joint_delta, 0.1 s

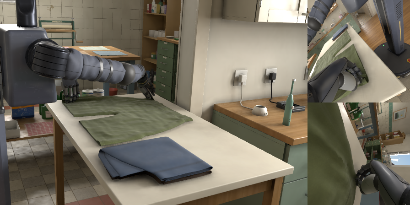R joints 75 -12 -88 41 57 -36 -22, 703 169 17, 56 -15 -82, 26 96 0, 0, tips 17 48 119, 21 61 124, 4 60 123, -13 60 122, -28 62 109. L joints 47 95 -71 128 117 -55 -78, 288 295 15, 0 -1 -100, 8 100 -1, 0, tips 16 -47 120, 21 -59 124, 4 -58 123, -13 -59 122, -28 -62 109. Torso joints 611. Base. Camera -237 -1319 502, 52 81 -28, 85 -53 5

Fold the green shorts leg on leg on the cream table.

R499506500507498498502500t501515493i499484495m500494499r500498500l500498500 L500495502503495501509500t504473484i500518492m500507497r500503500l500502500
